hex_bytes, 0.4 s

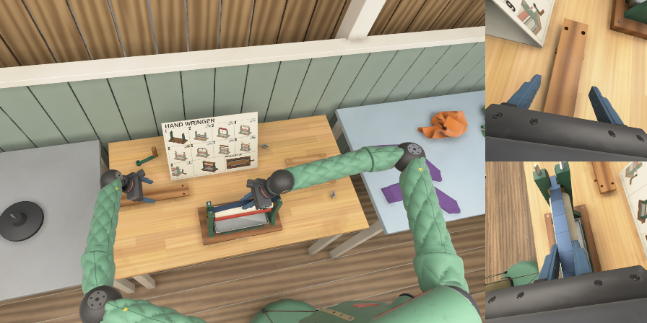R 130 1243 453, -55 82 -12, -21 0 98, 22. L -270 1396 551, 58 80 13, 21 0 -98, 82. Base. Camera 1462, 9 89 46, 100 -10 0

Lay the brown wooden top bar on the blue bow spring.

8128017F18008008009F0800800800800800800421800800800
